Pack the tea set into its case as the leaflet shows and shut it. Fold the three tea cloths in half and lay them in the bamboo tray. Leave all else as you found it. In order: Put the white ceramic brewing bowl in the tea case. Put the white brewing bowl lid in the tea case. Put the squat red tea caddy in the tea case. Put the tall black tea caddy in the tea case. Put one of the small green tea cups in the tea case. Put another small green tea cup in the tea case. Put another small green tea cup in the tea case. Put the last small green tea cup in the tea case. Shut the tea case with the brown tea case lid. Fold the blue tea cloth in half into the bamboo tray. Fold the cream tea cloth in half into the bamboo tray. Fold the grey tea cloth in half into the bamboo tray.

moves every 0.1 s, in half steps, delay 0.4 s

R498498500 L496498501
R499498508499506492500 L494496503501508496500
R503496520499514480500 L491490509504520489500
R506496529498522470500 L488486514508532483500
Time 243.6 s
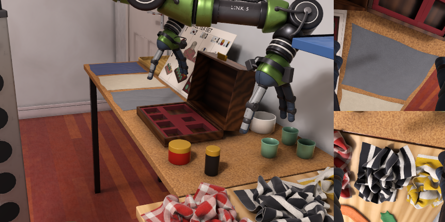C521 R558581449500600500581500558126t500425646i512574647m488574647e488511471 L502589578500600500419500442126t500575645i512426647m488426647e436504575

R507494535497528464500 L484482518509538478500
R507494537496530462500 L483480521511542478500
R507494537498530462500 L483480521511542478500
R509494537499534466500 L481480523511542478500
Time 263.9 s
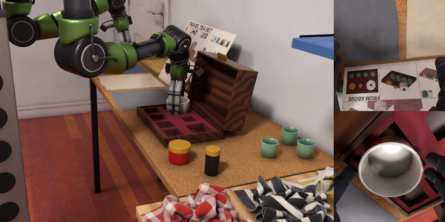C521 R511609557500600500475500403100t500441646i512558647m488558647e448552477 L463579623526597502490500599126t500575645i512426647m488426647e379552564

R497458494
R497446494
R499432492500496500500
R502420488500492500500
R505406481500488500500
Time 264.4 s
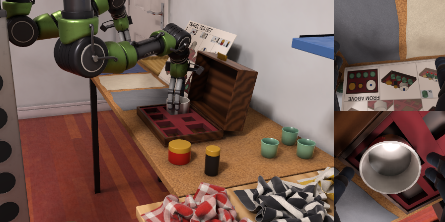C521 R511606557500600500475500403100t500441646i512558647m488558647e447552477 L463579623526597502490500599126t500575645i512426647m488426647e379552564

R510398474500486500500
R513392468500486500500
R517390467500484500500
R524390472500482502500
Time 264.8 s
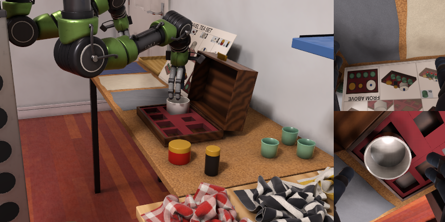C521 R511596555500600500477500403100t500441646i512558647m488558647e447552477 L463579623526597502490500599126t500575645i512426647m488426647e379552564

R532390481501480504500
R545394489499480506500
R558402498499480506500
R572414508499480506500
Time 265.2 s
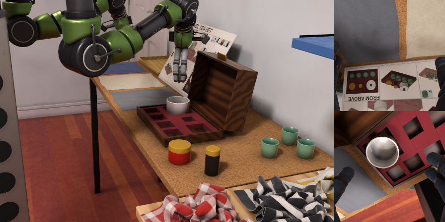C521 R514579551500600501485501401100t500441646i512558647m488558647e449552478 L463579623526597502490500599126t500575645i512426647m488426647e379552564

R583430516499478506500
R595452525499478508500
R602472532499478508500
R606488535499478508500
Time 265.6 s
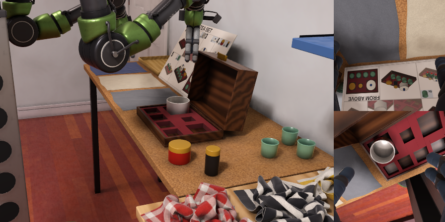C521 R520564549498600501495501400100t500441646i512558647m488558647e460551486 L463579623526597502490500599126t500575645i512426647m488426647e379552564

R604494537499478506500
R596502535501480506500
R586508532501480504500
R570522524501484504500
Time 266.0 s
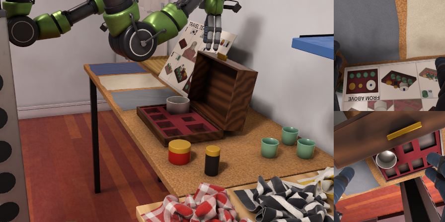C521 R536555554493600499508500400100t500441646i512558647m488558647e477545496 L463579623526597502490500599126t500575645i512426647m488426647e379552564

R555532520500486502500
R540538514500488502500
R530536512500490500500
R519526507
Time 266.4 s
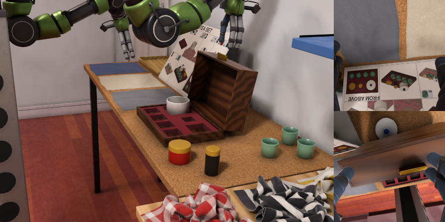C521 R550556559490599498519500402100t500441646i512558647m488558647e492537503 L463579623526597502490500599126t500575645i512426647m488426647e379552564

hold
hold
hold
hold
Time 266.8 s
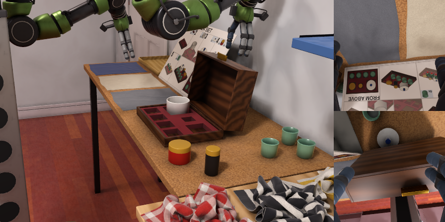C521 R559562562488599497526500403100t500441646i512558647m488558647e498533506 L463579623526597502490500599126t500575645i512426647m488426647e379552564

hold
Rt500497500i500502500m500502500
Rt500492501i500508501m500507501
Rt500487501i500511501m500512501
Ri500511500m500512499
Rt500492499i500508499m500508499
hold
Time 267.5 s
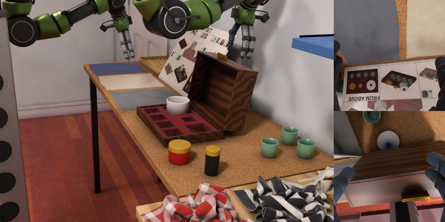C521 R560563562489599497527500404101t500441646i512558647m488558647e499532506 L463579623526597502490500599126t500575645i512426647m488426647e379552564

hold
hold
R498512500500498500500t500504500i500496500m500495500
R498526500500496502500t500512500i500488500m500488500
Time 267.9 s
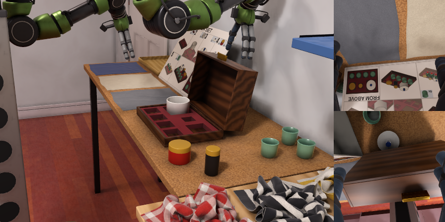C521 R560563563489599497527500404126t500428646i512571647m488571647e498532506 L463579623526597502490500599126t500575645i512426647m488426647e379552564

R496540501t500512500i500488500m500488500
R496544501500496502500t500511500i500489500m500489500
R496546501498496502500t500511500i500489500m500489500
R496546501498496502500t500511500i500489500m500489500
R496546503499496504500t500510500i500489500m500489500
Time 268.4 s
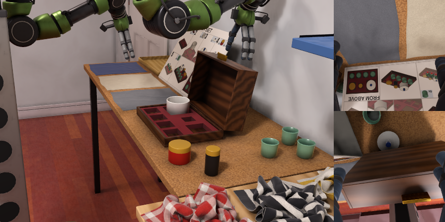C521 R560565563488599497528500404121t500430646i512568647m488568647e498532506 L463579623526597502490500599126t500575645i512426647m488426647e379552564

R496546503501496504500t500510500i500489500m500489500
R496546503501496504500t500511500i500488500m500489500
R496546501500496502500t500511500i500488500m500488500
R496546501498496502500t500511500i500488500m500488500
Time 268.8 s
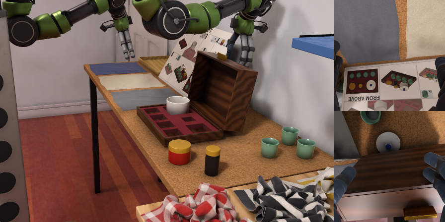C521 R559571563487599496530500404095t500443646i512555647m488555647e498532506 L463579623526597502490500599126t500575645i512426647m488426647e379552564

R496546501498496502500t500512500i500489500m500489500
R494546501498496502500t500503499i500497499m500498499
R494546501498496502500t500509498i500493499m500493499
R494546501499496504500t500503499i500498500m500498500
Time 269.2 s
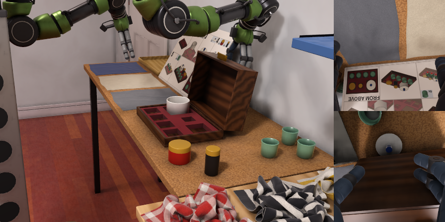C521 R559580563485599495532501405065t500458646i512540647m488540647e498532506 L463579623526597502490500599126t500575645i512426647m488426647e379552564

R494544501499496504500t500509498i500494499m500493499
R494544499499498506500t500501500i500499500m500499500
R494544499499498506500t500498501i500501500
R492546497497500508500i500502501m500502501
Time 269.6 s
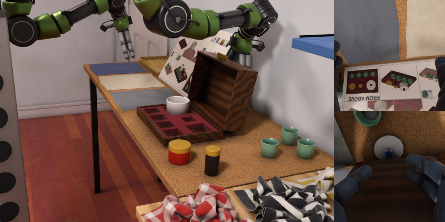C521 R558587564483598494534500406049t500466646i512531646m488532646e499531507 L463579623526597502490500599126t500575645i512426647m488426647e379552564

R490546497497500508500t500498501
R487544496497500508500
R485542494496500511500
R485536494496500511500
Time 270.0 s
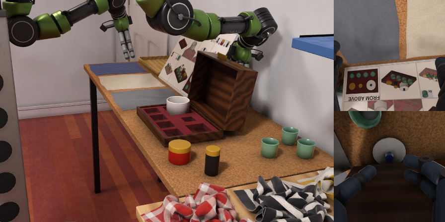C521 R558594564481598493535500406038t500473644i512527646m488527646e501529508 L463579623526597502490500599126t500575645i512426647m488426647e378552564

R485528494497500508500
R489518496
hold
hold
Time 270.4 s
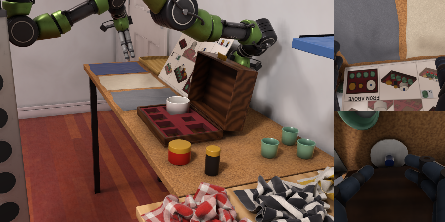C521 R556603563475596491536500407043t500470646i512529647m488529647e504526510 L463579623526597502490500599126t500575645i512426647m488426647e379552564

hold
hold
hold
hold
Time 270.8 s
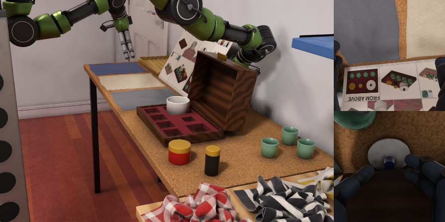C521 R554606563471595489536500407043t500470646i512529647m488529647e506524511 L463579623526597502490500599126t500575645i512426647m488426647e378552564

hold
R496496499
hold
R496498499
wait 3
R494502499498500502500
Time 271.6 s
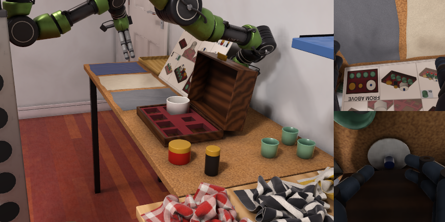C521 R554606563471595490536500407043t500470646i512529647m488529647e506524511 L463579623526597502490500599126t500575645i512426647m488426647e379552564

R490508497
R488512498498500502500
R485514496498500502500
R487514496
R487516496498502502500
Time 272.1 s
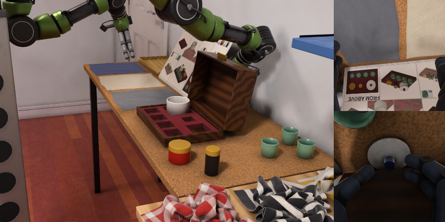C521 R554607563471595489536500407043t500470646i512529647m488529647e506524511 L463579623526597502490500599126t500575645i512426647m488426647e379552564

R487516496
R487516496498500502500
R490516497500500502500
R490516497
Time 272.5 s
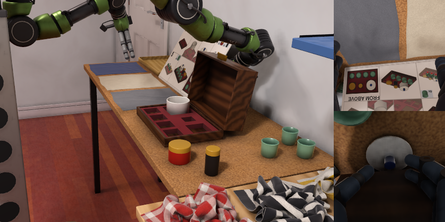C521 R552609562470595488536500407043t500470646i512529647m488529647e506523512 L463579623526597502490500599126t500575645i512426647m488426647e379552564

R490516497
R491514495
R493508497500500500500
hold
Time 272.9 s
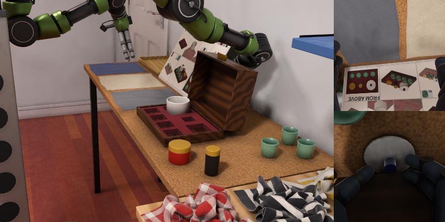C521 R551612562468594488535500406043t500470646i512529647m488529647e507522512 L463579623526597502490500599126t500575645i512426647m488426647e379552564

hold
hold
hold
R493504497t500504500i500496500m500495500
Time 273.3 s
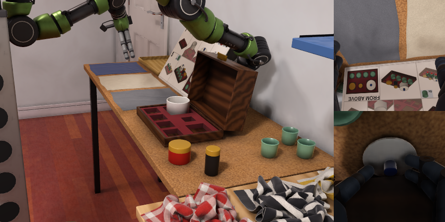C521 R550614562468594488535500406042t500470646i512529647m488529647e508521513 L463579623526597502490500599126t500575645i512426647m488426647e379552564

R493506497t500505500i500495500
Rt500505500m500495500
Rt500505500m500495500
Rt500505500m500495500
Rt500505500m500495500
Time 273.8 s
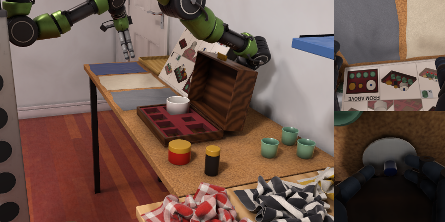C521 R550614562468594488535499406041t500471646i512529646m488528647e509520513 L463579623526597502490500599126t500575645i512426647m488426647e379552564

Rt500505500i500500501m500495500
Rt500505500m500495500
Rt500505500m500495500
Rt500505500m500494500
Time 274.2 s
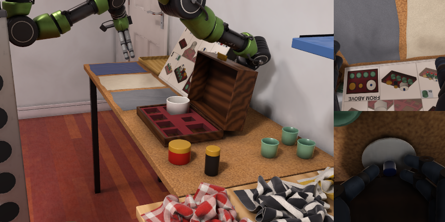C521 R550615561468594487535499406030t500478646i512528646m488521647e509520513 L463579623526597502490500599126t500575645i512426647m488426647e379552564

Rt500505500i500500501m500494500
Rt500502499i500499500m500498499
Rt500504498i500496500m500496498
Rt500507496i500494499m500494497
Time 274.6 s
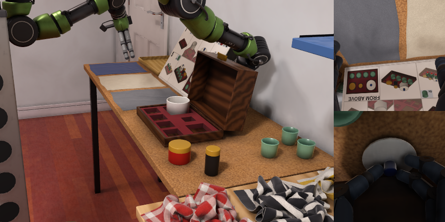C521 R550615562469594487535499406022t500483646i512528646m488516647e509520513 L463579623526597502490500599126t500575645i512426647m488426647e379552564

Rt500508496i500493499m500493497
Rt500508497
hold
hold
R495500497
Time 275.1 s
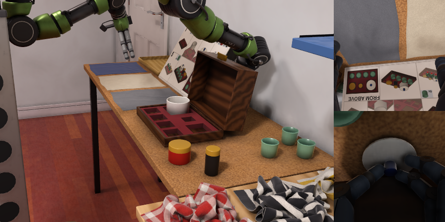C521 R550615562468594487535499406020t500485645i512529646m488515647e509520514 L463579623526597502490500599126t500575645i512426647m488426647e379552564

R495498497
R495496497
R498494498
hold
Ri500498501m500492497
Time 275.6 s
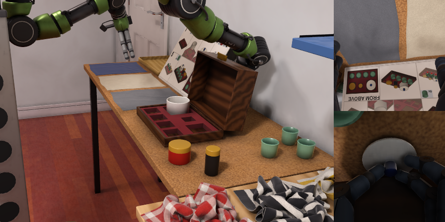C521 R550615562469594487535499406019t500486645i512528645m488514647e509520513 L463579623526597502490500599126t500575645i512426647m488426647e379552564

Rm500490497
hold
hold
hold
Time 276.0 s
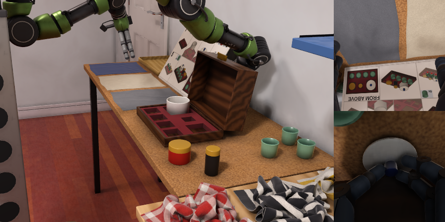C521 R550614562468594488535500406016t500486645i512524645m488515647e508521513 L463579623526597502490500599126t500575645i512426647m488426647e379552564

hold
R499494496
R505490493
R510488488t500507498i500499500m500489496
R514486486i500497499
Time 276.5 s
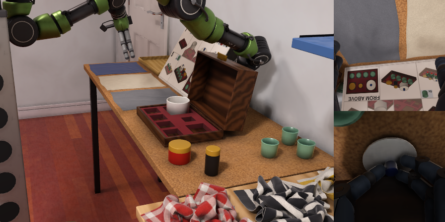C521 R550614562468594488535500406016t500487645i512523646m488515647e508521513 L463579623526597502490500599126t500575645i512426647m488426647e378552564

R516488484500502500500
R516488482
R515490480500504500500
R513490478
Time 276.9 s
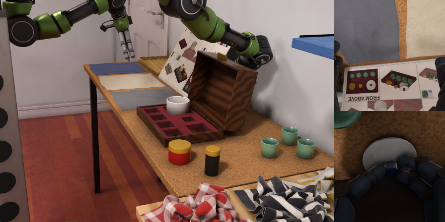C521 R551613561468594488535500406015t500487645i512523646m488515647e509520513 L463579623526597502490500599126t500575645i512426647m488426647e379552564

R513490478
R511492478500502498500
R511492478500502498500
R509492478
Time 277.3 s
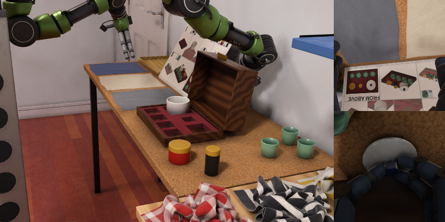C521 R554612558468594488534500406014t500487645i512521645m488515647e511519512 L463579623526597502490500599126t500575645i512426647m488426647e378552564

R506494485500502500500
hold
R499496496
hold
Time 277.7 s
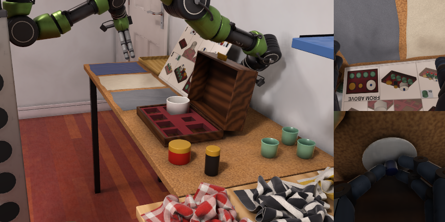C521 R556611556468594489533500406014t500487645i512520645m488515647e511520510 L463579623526597502490500599126t500575645i512426647m488426647e378552564

hold
hold
hold
hold
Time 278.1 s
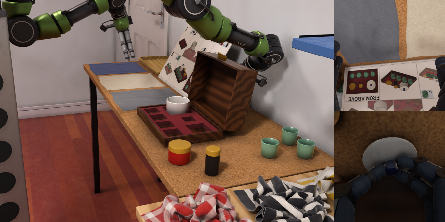C521 R558611554468594489532500405014t500487645i512520645m488515647e511520509 L463579623526597502490500599126t500575645i512426647m488426647e378552564

R494498499
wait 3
R499496490500502500500
R503496479500504500500
R510494468500506500500
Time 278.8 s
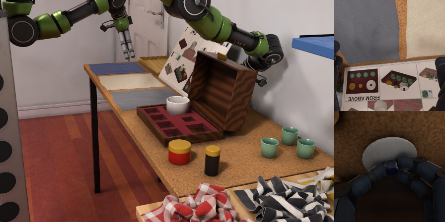C521 R558611554468594489532500405014t500487645i512520645m488515647e511520509 L463579623526597502490500599126t500575645i512426647m488426647e378552564

R514494458500508500500
R519494451500510498500
R520494446500512498500
R522492446500512498500
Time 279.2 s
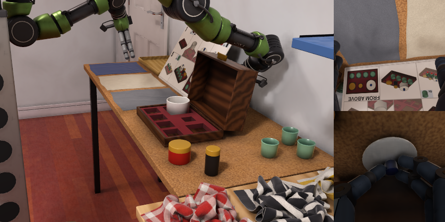C521 R558611552468594489531500405014t500487645i512520645m488515647e511521508 L463579623526597502490500599126t500575645i512426647m488426647e378552564

R522494446500512500500
R524494446500514500500
R524496446500514500500
R524496446500516498500
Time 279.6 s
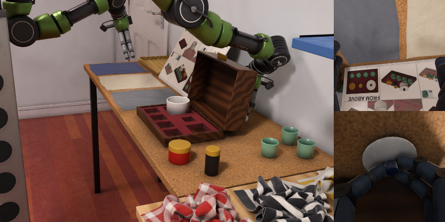C521 R561611546468594491526500404014t500487645i512520645m488515647e510524503 L463579623526597502490500599126t500575645i512426647m488426647e378552564

R524496446500516498500
R524496446500516498500
R522496446500516500500
R523496448500516500500t500505498m500488495
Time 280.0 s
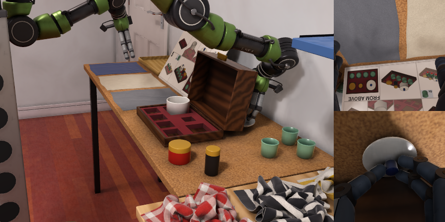C521 R565610537467594493519500402014t500487645i512520645m488515647e510525498 L463579623526597502490500599126t500575645i512426647m488426647e379552564

R521496452500516500500
R518496459500514500500
R515496467500510500500
R509496478
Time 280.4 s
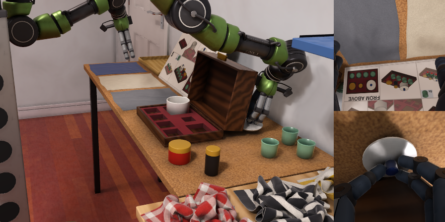C521 R570610528467594497509500400014t500487645i512520645m488515647e511526493 L463579623526597502490500599126t500575645i512426647m488426647e379552564

hold
hold
hold
hold
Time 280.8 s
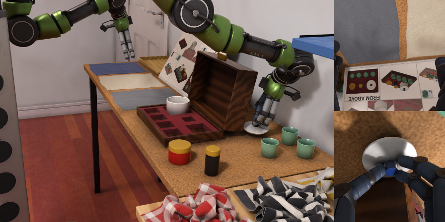C521 R573610522467594499502500400014t500486645i512520645m488515647e513525490 L463579623526597502490500599126t500575645i512426647m488426647e379552564

hold
hold
R498496502
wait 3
R500488498500504500500
R499478494500506500500
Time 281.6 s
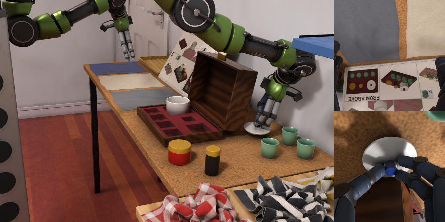C521 R574610521467594499502500400014t500486645i512520645m488515647e513525489 L463579623526597502490500599126t500575645i512426647m488426647e379552564

R500464486500510498500
R501452478500514498500
R501446464500518498500
R503442451500518500500
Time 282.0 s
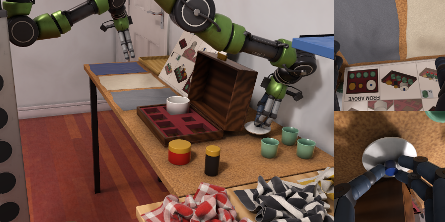C521 R574609521467594500501500400014t500486645i512520645m488515647e513525489 L463579623526597502490500599126t500575645i512426647m488426647e379552564

R503446439500518500500
R502450431500518500500
R493456426500518500500
R481460426500518500500
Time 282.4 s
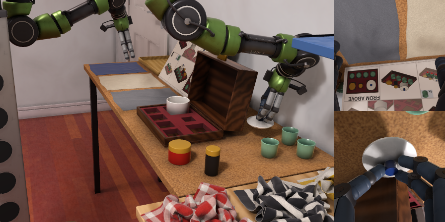C521 R575603517468595502493500400014t500486645i512520645m488515647e508529487 L463579623526597502490500599126t500575645i512426647m488426647e379552564

R464466433500516500500
R449472439500514500500
R436478447500514502500
R428484452500512502500
